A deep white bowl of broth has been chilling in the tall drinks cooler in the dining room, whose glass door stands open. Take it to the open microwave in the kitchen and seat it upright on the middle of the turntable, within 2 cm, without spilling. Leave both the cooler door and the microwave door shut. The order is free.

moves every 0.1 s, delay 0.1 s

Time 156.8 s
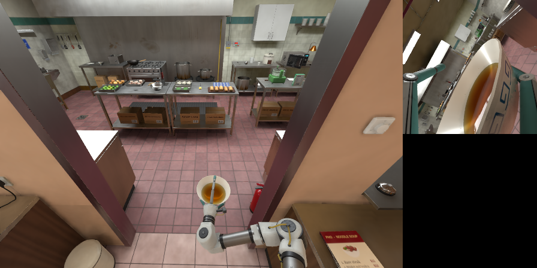C537 R518711393519505598499600495139t500424699i566538699m434538699e591684314 E500536

R499498498 B509503498
B510503498
Ri495497501m505496502 B509504498
B509504498
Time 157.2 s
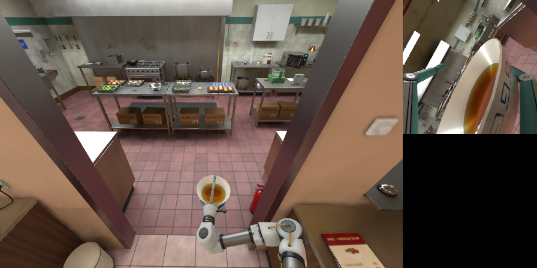C537 R518711393519505598499600495139t500424699i565538699m434538699e591685314 E500536

B510503498
Ri496496501 B510503498
Rm506495501 B509503498
R499497498 B508503498
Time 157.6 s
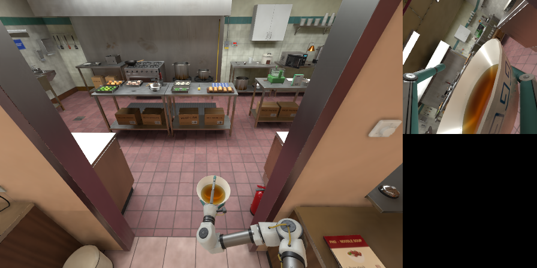C537 R519711393519505598499600495139t500424699i565538699m433539699e591685314 E500536

B507503498
B507503499
B506502499
B504501499
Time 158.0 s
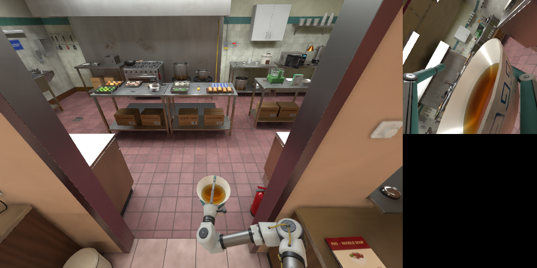C536 R518711393519505598499600495139t500424699i566538699m434538699e591685314 E500536

B502501499
Ri496497502m506495502
B501500500
B502500500
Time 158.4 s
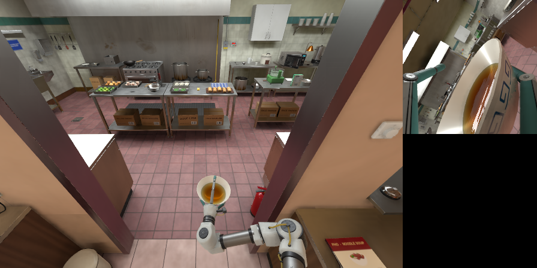C537 R519711393519505598499600495140t500424699i567539700m434538700e591685314 E500536

Ri495496501 B503501499
B504502499
Ri494496501 B506502499
B507503499
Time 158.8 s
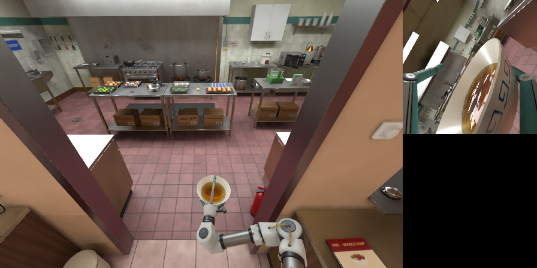C536 R518711393519505598499600495140t500424699i567538700m434538700e591685314 E500536

B508503498
Rm506496501 B508503498
B509503498
B510503498
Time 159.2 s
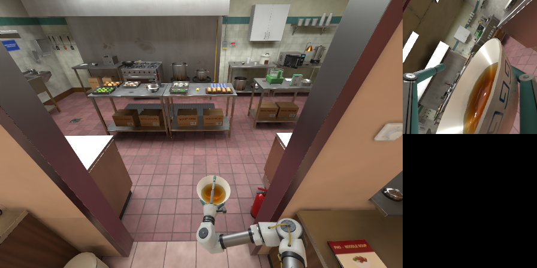C537 R518711393519505598499600495139t500424699i566538700m434538700e591685314 E500536

B510503498
Rm505496500 B510504498
Ri494496500 B509504498
B509503498
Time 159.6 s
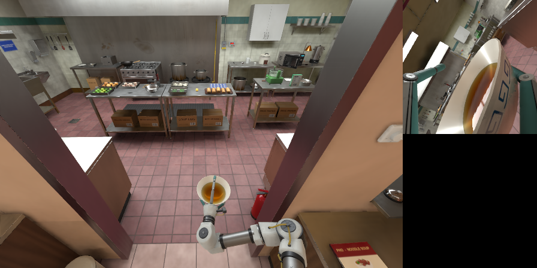C536 R518711393519505598499600495139t500424699i566538700m434538699e591685314 E500536

Ri495496501 B508503498
B508503498
B507503499
B506502499
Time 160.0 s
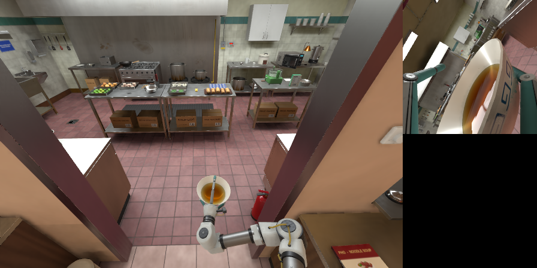C537 R519711393519505598499600495139t500424699i566538699m434538699e591685314 E500536

Rm505496501 B504501499
Ri496495501m505496502 B503501499
hold
hold
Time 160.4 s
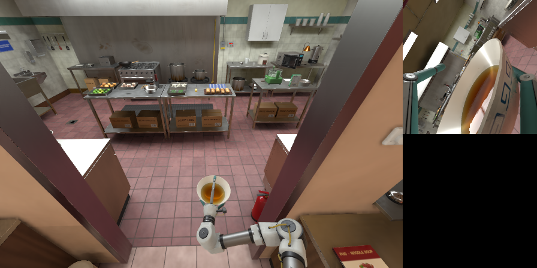C537 R519711393519505598499600495139t500424699i566538699m434538699e591685314 E500536

Ri495496502 B501500500
B503501499
B504502499
B505502499
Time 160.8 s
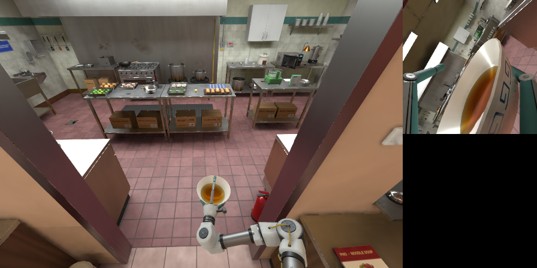C536 R518711393519505598499600495139t500424699i566538700m434538700e591685314 E500536

B507502499
B508503498
B509503498
Ri495497501 B509503498
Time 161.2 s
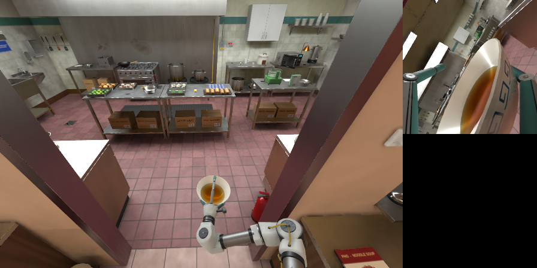C537 R518711393519505598499600495139t500424699i566538700m434538700e591685314 E500536

B509503498
B510504498
B510504498
B510504498
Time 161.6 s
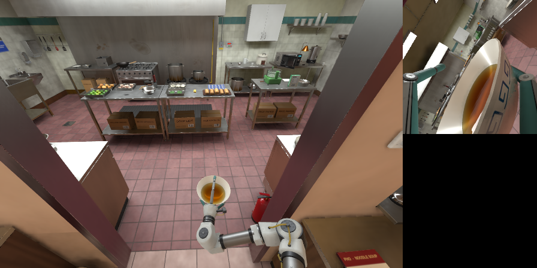C536 R518711393519505598499600495140t500424699i566538700m434538700e591685314 E500536

Rm506496501 B509503498
B508503498
B507502498
Rm506495501 B506502499
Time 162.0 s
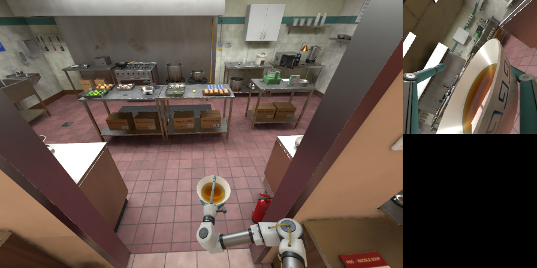C537 R519711393519505598499600495140t500424699i566538700m434538699e591685314 E500536

Ri495496500 B505502499
B504502499
B503501499
Ri495496501
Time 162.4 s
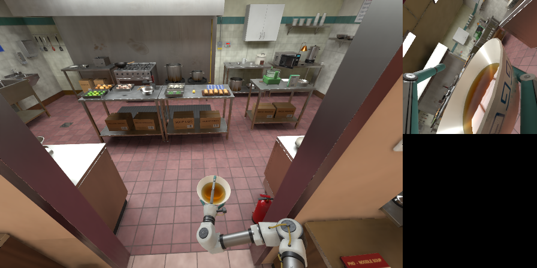C537 R519711393519505598499600495139t500424699i566538699m435538699e591685314 E500536

Rm505496501 B501500500
B502501500
Ri495496502 B503501499
B504502499
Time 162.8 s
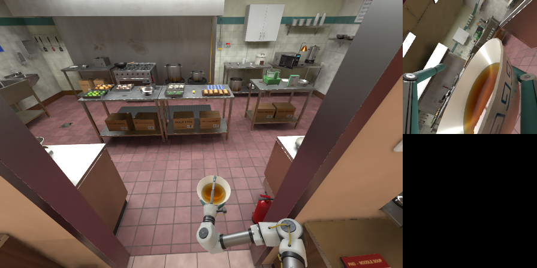C536 R518711393519505598499600495139t500424699i566538699m435538699e591685314 E500536

B506502499
Rm504496501 B507503499
B508503498
B509503498
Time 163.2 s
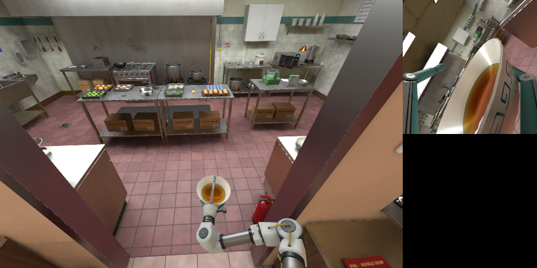C537 R518711393519505598499600495139t500424699i566538699m434538699e591685314 E500536

B510503498
B510503498
B509503498
B509504498
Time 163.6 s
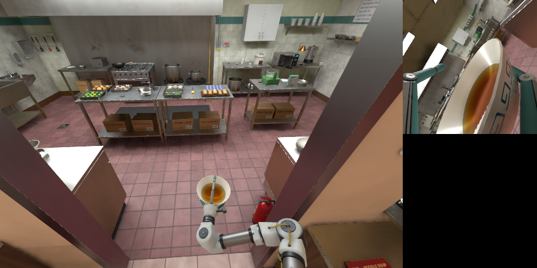C537 R518711393519505598499600495139t500424699i566538699m434538699e591685314 E500536

B509504498
B509503498
B508503498
B507503498
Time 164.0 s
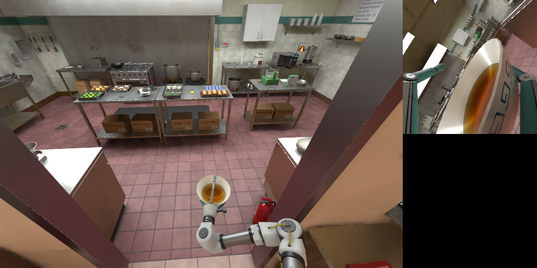C537 R519711393519505598499600495139t500424699i566538699m434538699e591685314 E500536

B506502499
Rm504497501 B505501499
B504501499
hold
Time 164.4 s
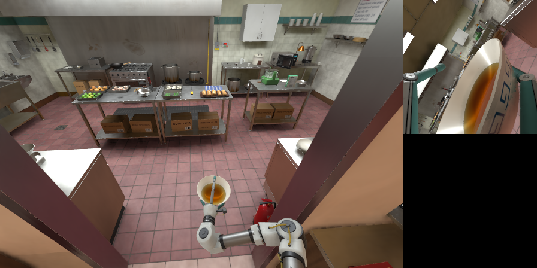C537 R519711393519505598499600495139t500424699i566538699m434538699e591685314 E500536

B501501500
B501501500
B502501500
B504501499
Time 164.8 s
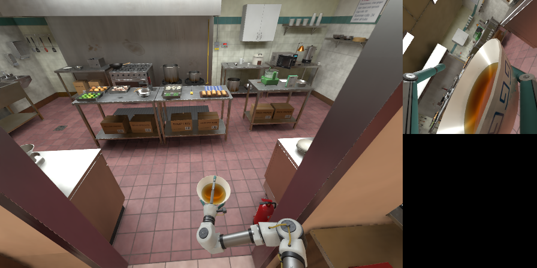C536 R518711393519505598499600495140t500424699i566538699m434539699e591685314 E500536

Rm505496501 B505502499
Ri495495502m505495502 B506502499
B507503498
B508503498
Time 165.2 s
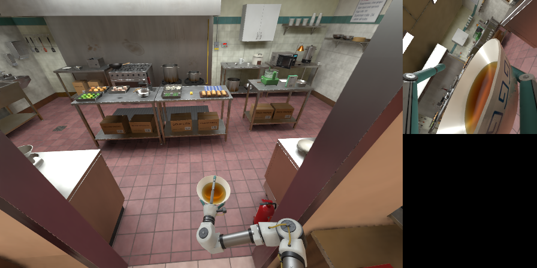C536 R518711393519505598499600495140t500424699i566538700m433539700e591685314 E500536

Ri495496501 B509503498
B510503498
Rm506495501 B510503498
B510504498
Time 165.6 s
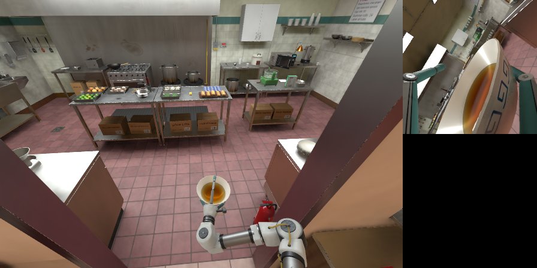C537 R518711393519505598499600495140t500424699i566537700m433538700e591685314 E500536

Rm507495501 B509504498
Ri495497500 B509503498
B509503498
B508503498
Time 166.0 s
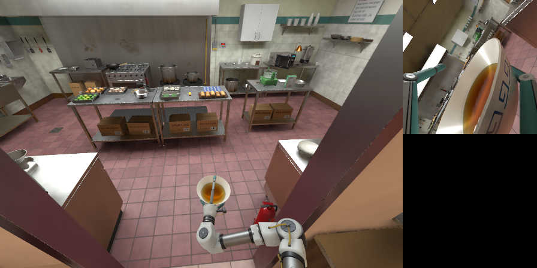C536 R519711393519505598499600495139t500424699i566538699m434537700e591685314 E500536

B507503498
Rm505497500 B506502499
B504501499
Ri494496502 B503501500
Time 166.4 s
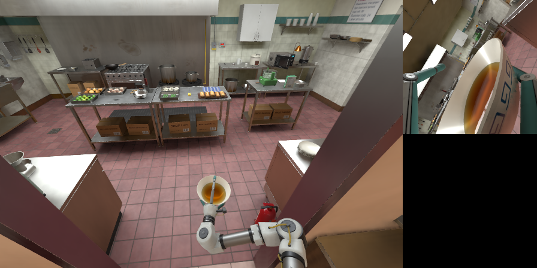C537 R519711393519505598499600495139t500424699i566538699m435538699e591685314 E500536

Rm505496501
hold
B501500499
Ri495496501m505496502 B503501499
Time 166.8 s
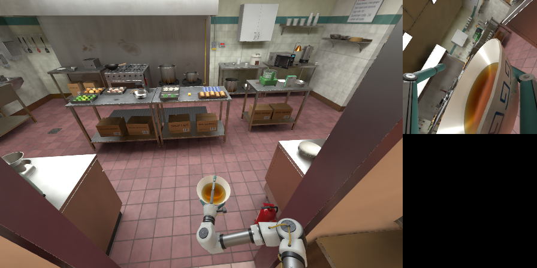C537 R519711393519505598499600495139t500424699i566538699m434538699e591685314 E500536

B504502499
Rm505495502 B505502499
B506502499
B508503498
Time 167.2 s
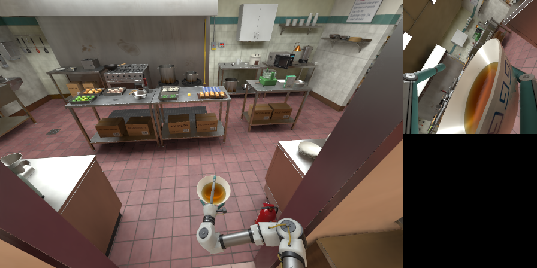C536 R518711393519505598499600495140t500424699i566538699m434539699e591685314 E500536

B509503498
B509503498
Rm506495501 B509503498
B510504498
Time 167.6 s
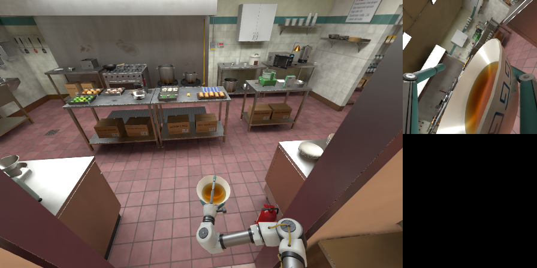C537 R518711393519505598499600495139t500424699i566538699m434538700e591685314 E500536

Ri496496501 B510504498
B510504498
B509503498
B508503498
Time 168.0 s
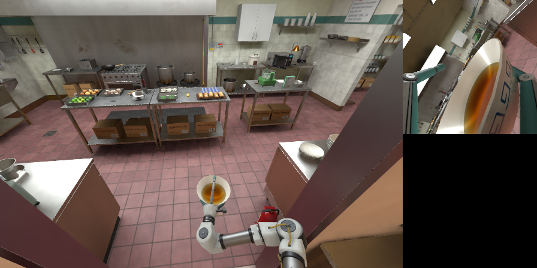C537 R518711393519505598499600495139t500424699i566538699m434538699e591685314 E500536

B507502498
B507502499
B506502499
B504502499
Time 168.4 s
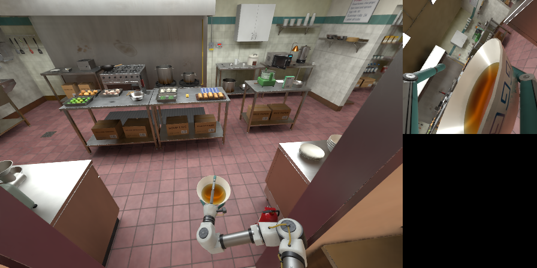C536 R518711393519505598499600495139t500424699i566538699m434538699e591685314 E500536

B502501499
hold
Rm505496501 B501500500
B502501500
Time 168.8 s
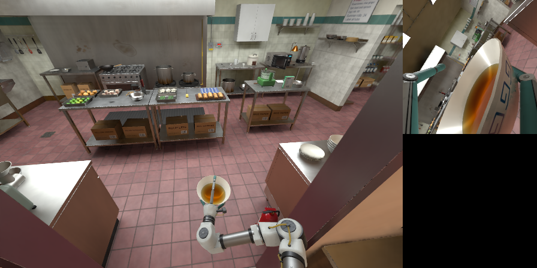C537 R519711393519505598499600495139t500424699i566538699m434538699e591685314 E500536

B503501499
B504502499
B506502499
B507503499
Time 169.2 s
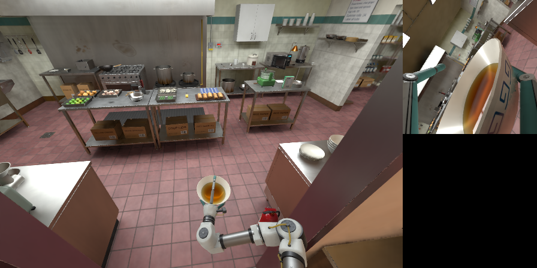C536 R518711393519505598499600495139t500424699i566538699m434538699e591685314 E500536

B508503498
B509503498
B509503498
Rm505497501 B509503498
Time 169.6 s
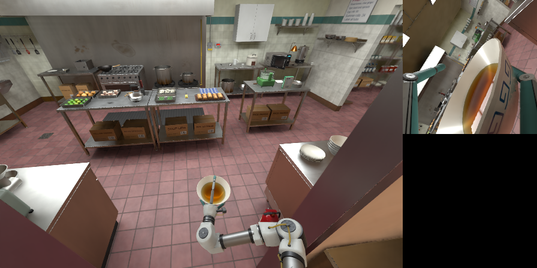C536 R518711393519505598499600495139t500424699i566538699m434538699e591685314 E500536

B510503498
B510504498
B510504498
Ri495497501 B509503498
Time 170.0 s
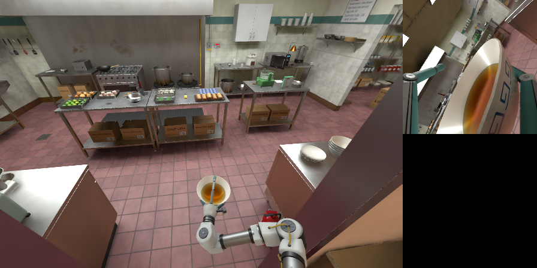C537 R518711393519505598499600495139t500424699i566538699m434539699e591685314 E500536

B508503498
Rm505495501 B507503498
Ri495497502 B506502499
Rm505495502 B505501499
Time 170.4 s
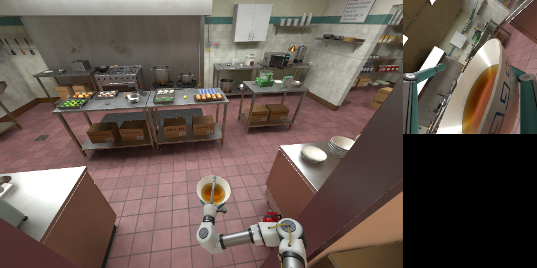C537 R519711393519505598499600495139t500424699i566538699m434538699e591685314 E500536

Ri495496502 B504501499
hold
Ri495495501
Rm506495501 B501501500
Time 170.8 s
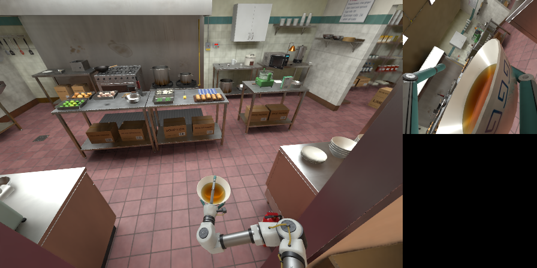C537 R519711393519505598499600495140t500424699i566539700m433538700e591685314 E500536

B502501500
B504501499
B505502499
B506503499
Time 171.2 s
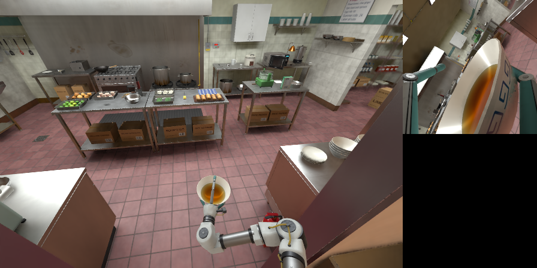C536 R518711393519505598499600495139t500424699i566538700m434538700e591685314 E500536

B507503498
B508503498
B509503498
Ri495496500 B509503498
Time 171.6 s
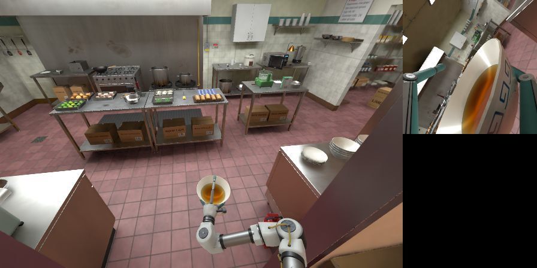C537 R518711393519505598499600495139t500424699i566538700m434538700e591685314 E500536

Rm506496500 B510503498
B510503498
Ri495496501 B510503498
B509504498
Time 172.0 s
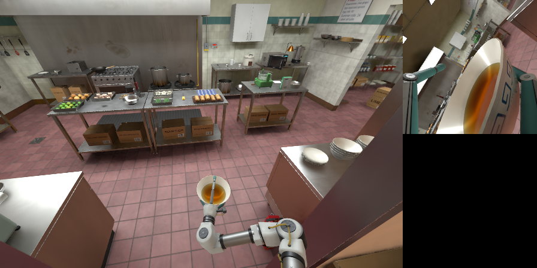C537 R518711393519505598499600495139t500424699i566538699m435538699e591685314 E500536

B508504498
B508503498
Rm504496502 B507502499
Ri495497502 B506502499
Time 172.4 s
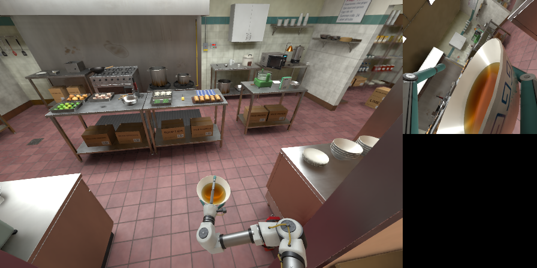C536 R519711393519505598499600495139t500424699i566538699m435538699e591685314 E500536

B505502499
hold
B502501499
hold
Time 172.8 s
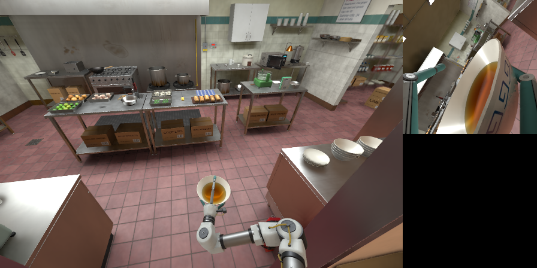C537 R519711393519505598499600495140t500424699i566539700m433539699e591685314 E500536

Ri496495501
hold
Rm506495501
B501500500
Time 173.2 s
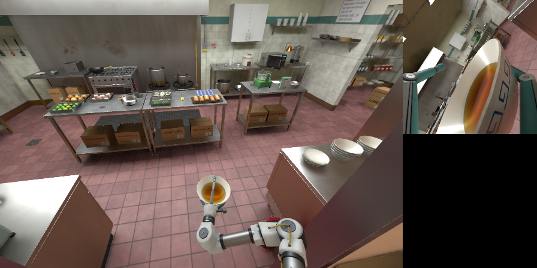C537 R519711393519505598499600495140t500424699i566538699m434538699e591685314 E500536

hold
B502500500
Ri495496501
B502501499
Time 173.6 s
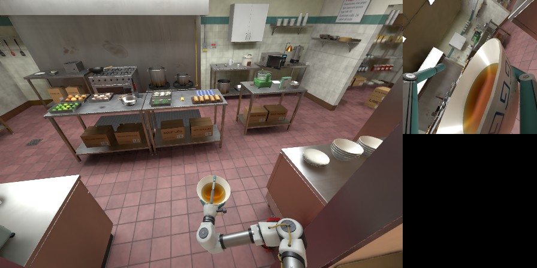C536 R519711393519505598499600495139t500424699i566538699m434538699e591685314 E500536

B503502499
B503502499
Ri495497501 B503501500
B503501500
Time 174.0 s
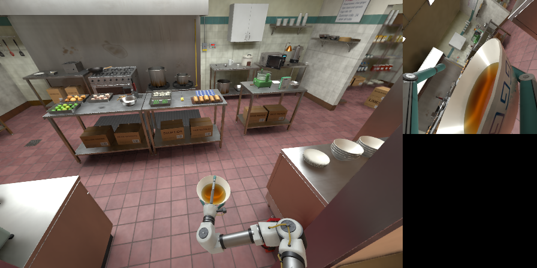C537 R518711393519505598499600495139t500424699i566538699m434538699e591685314 E500536

B503501499
B504501499
B504501499
B504501499
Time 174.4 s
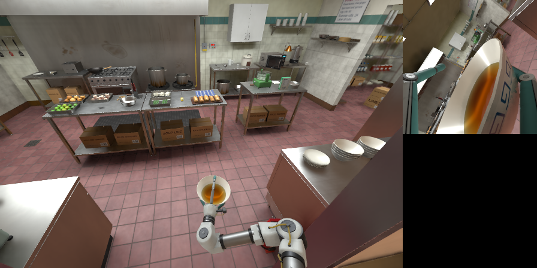C536 R518711393519505598499600495139t500424699i566538699m434538699e591685314 E500536

B504502499
B505502499
B505502499
Rm505496501 B505502499
